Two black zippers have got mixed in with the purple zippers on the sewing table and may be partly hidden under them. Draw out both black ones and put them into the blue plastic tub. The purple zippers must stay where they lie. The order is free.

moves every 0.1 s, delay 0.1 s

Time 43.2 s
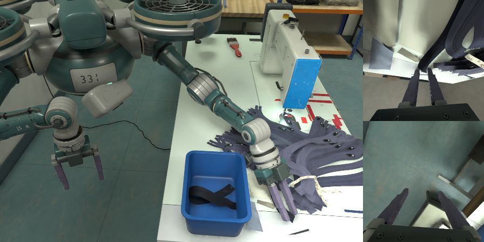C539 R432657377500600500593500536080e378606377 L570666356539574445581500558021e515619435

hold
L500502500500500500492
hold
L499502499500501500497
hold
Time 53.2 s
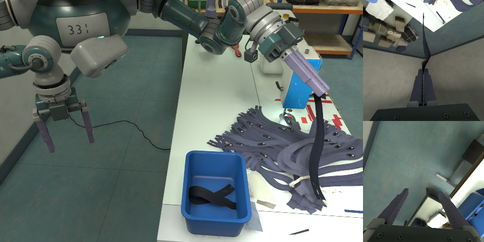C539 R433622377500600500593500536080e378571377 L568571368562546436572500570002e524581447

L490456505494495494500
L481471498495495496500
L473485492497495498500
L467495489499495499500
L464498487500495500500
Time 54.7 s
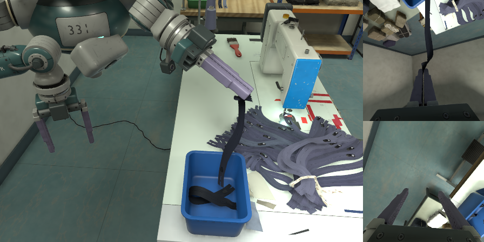C539 R433622377500600500593500536080e378571377 L529574356575545452554500584002e504580424

L499558502506502509500
L497558504507504509500e502522517
L496557505507506509500e503521519
L496557505508506509500e502519519
L496557506508506509500e501517517
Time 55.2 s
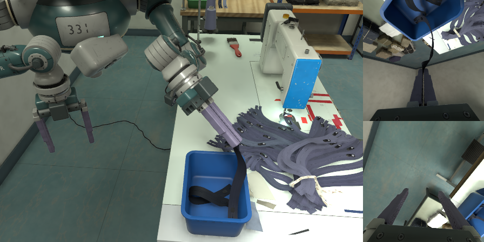C539 R433622377500600500593500536080e378571377 L527608358562564454560499580002e504595434

L495557506508507509500
L495557506507507510500
L495557506507507510500
L496556506507507509500
L496553505507506508500
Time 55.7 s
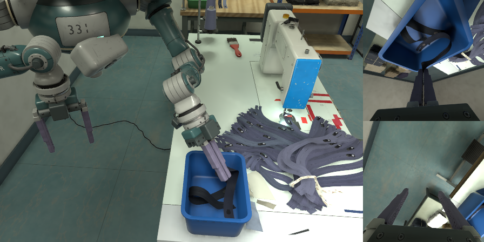C539 R433622377500600500593500536080e378571377 L525640362544580458570499572002e503602441

L496543504506505507500
L497532503505504506500
L498517502
L499505500
hold
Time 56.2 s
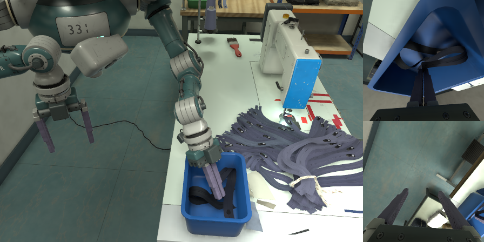C539 R433622377500600500593500536080e378571377 L524654363535586462574500568002e502603442

hold
hold
hold
L500500500500500500522
hold
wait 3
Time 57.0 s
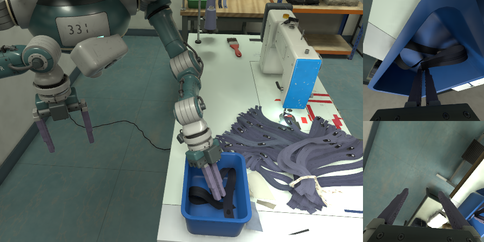C539 R433622377500600500593500536080e378571377 L524654363535586462574500568016e502603442

hold
hold
hold
L500493500500500500512
L500482500
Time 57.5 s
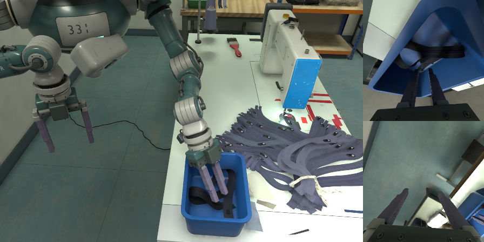C539 R433622377500600500593500536080e378571377 L524654363535586462574500568024e502603442

L501470499500501499500
L503461499500502499500
L508459497502505496500e513485494
L516462494503510490500
L524468492504516484500
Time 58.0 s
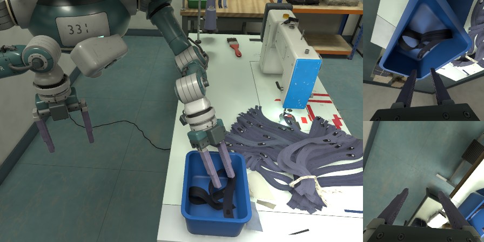C539 R433622377500600500593500536080e378571377 L528634361538583460579493561036e507597439

L529474491505521481500
L534476489506524478484
L535477489506524477500
L535477489506525477464
L534477489506525477500
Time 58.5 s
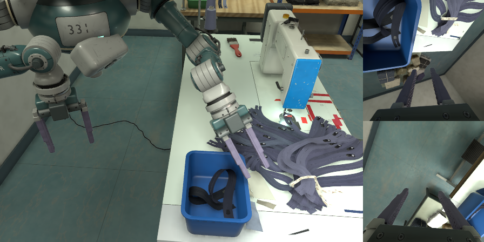C539 R433622377500600500593500536080e378571377 L543622356549572451587459526036e514591440

L535477489505525477500
L535477489505525477500
L535477489506524477500
L534477488506525477500
L534478488506525477500
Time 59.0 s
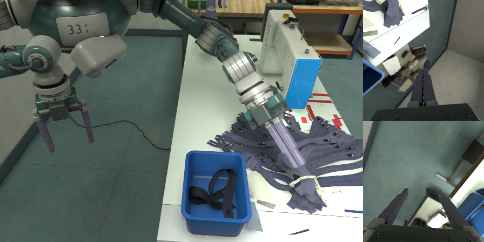C539 R432622377500600500593500536080e378571377 L564608349548556433560423480000e523581444

L533479489505524478500
L530481490505522480500
L525484493504517483500
L515489495502511489500
L506495497501505495500
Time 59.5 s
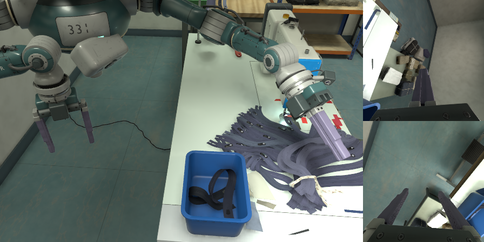C539 R433622377500600500593500536080e378571377 L578599345540547421523412459000e522571438

L501499499
hold
L500501500
hold
hold
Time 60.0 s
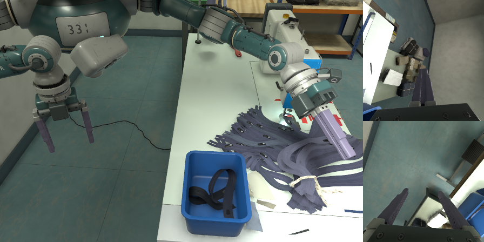C539 R433622377500600500593500536080e378571377 L578599345539547421521412458000e522571437

R500501500 L500501500
R500505500e500505500 L500505500e501503502
R500510500e500510500 L500510500e502509502
R500514500e500515500 L500514500e501515501
R500517500e500519500 L500517500e500519500
R500522500e500523500 L500522500e500523500
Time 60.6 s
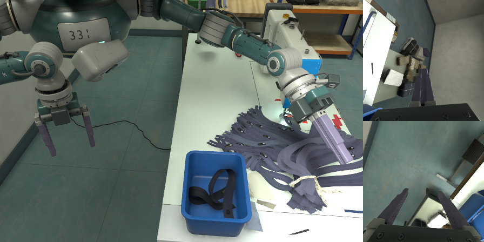C539 R433626377500600500593500536080e378575377 L578603345539547421521412458000e522574438

R500527500e500525501 L500527500e499525500
R500530500e500526501 L500530500e499526499
R500528500e500526501 L500528500e499525499
R500523500e500523500 L500524500e500523500
R500521500e500522500 L500522500e500522500
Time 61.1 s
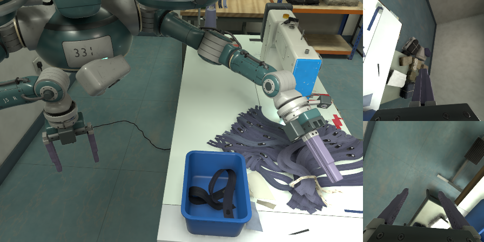C539 R432642377500600500593500536080e378591377 L578618345539547421521412458000e522590437

R500521500e500521500 L500521500e500522500
R500522500e500522500 L500522500e500522500
R500522500e500522500 L500522500e500522500
R500521500e500522500 L500520500e501521501
R500523500e500523500 L500523500e500523500
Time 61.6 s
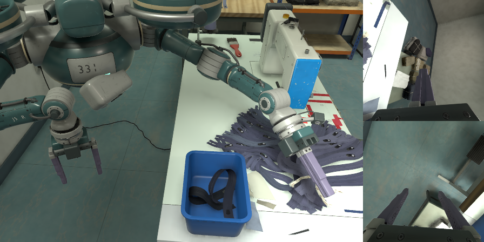C539 R432652377500600500593500536080e378600377 L578629345539547421521412458000e522599437

R500523500e500523500 L500523500e500523500
R500522500e500522500 L500523500e500523500
R500522500e500523500 L500522500e500523500
R500521500e500522500 L500521500e500522500
R500521500e500521500 L500521500e500521500
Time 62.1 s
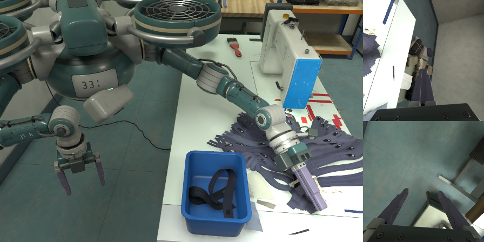C539 R432664377500600500593500536080e377612377 L578641345539547421521412458000e522612437

R500521500e500521500 L500521500e500521500
R500521500e500521500 L500521500e500521500
R500521500e500521500 L500521500e500521500
R500521500e500521500 L500521500e500521500
R500518500e500519500 L500518500e501520501
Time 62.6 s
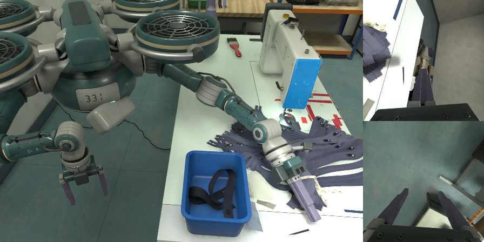C539 R432676377500600500593500536080e378624377 L578653345539547421521412458000e522623437

R500512500e501516499 L500513500e501516501
R500508500 L500507500e501510501
hold
hold
L500501500
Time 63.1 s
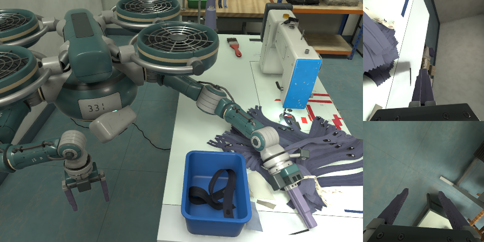C539 R433682377500600500593500536080e378631377 L578658345539547421521412458000e522630438

hold
L500501500
L500501500
L500503500
L500505500
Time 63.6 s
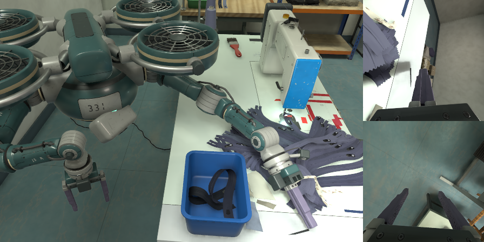C539 R433682377500600500593500536080e378631377 L578659345539547421521412458000e522630438

L501506500
L501507500
L500507500
L500506500
L501506501500501499500
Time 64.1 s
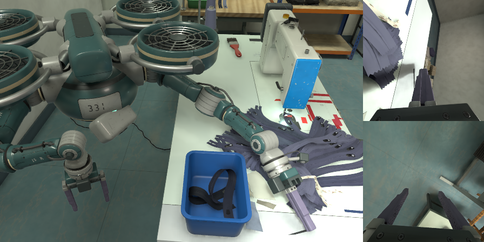C539 R432682377500600500593500536080e378631377 L578662345539547421521412458000e521631437

L501506500
L500506500
L499505500
L500505500
L500505500
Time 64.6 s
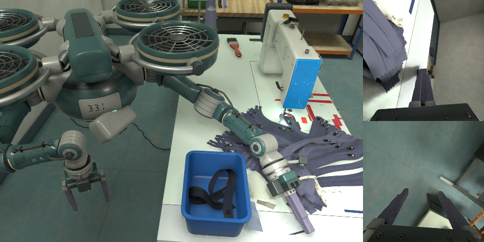C539 R432682377500600500593500536080e378631377 L578665345539546420520411458000e520632436

L500500500
hold
hold
hold
hold
hold
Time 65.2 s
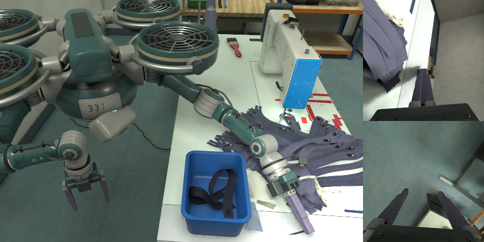C539 R432682377500600500593500536080e378631377 L578665345539546420520411458000e520632436

L501500503
L501500507
L501500508
L500500508
L499501508
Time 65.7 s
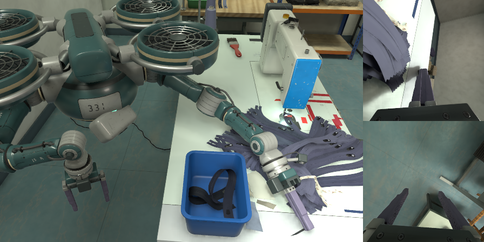C539 R433682377500600500593500536080e378631377 L579665348539546421520411458000e523634440

L498501508
L497500507
L496500506
L495500505
L496500504
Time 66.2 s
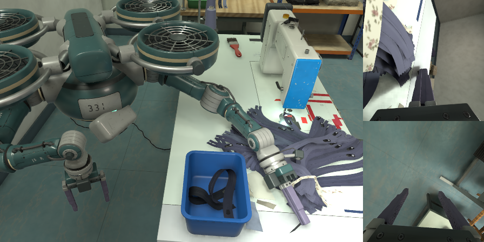C539 R432682377500600500593500536080e378631377 L577665352539546421520411458000e526636448

L496500503
L496500502
L498498501
L501495499
L502490499
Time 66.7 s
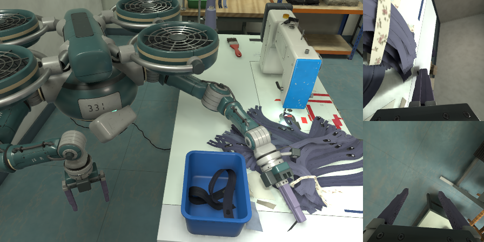C539 R432682377500600500593500536080e378631377 L576664352539546421520411458000e527636449

L501487499
L500490500
hold
hold
hold
L500489501
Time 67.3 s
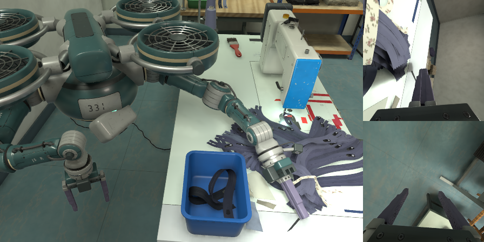C539 R432682377500600500593500536080e378631377 L576660352539546421520411458000e528634449

L499476502500500500530
L498463503
L497456504500500500540
L497452505500500500540
L497453505500500500540
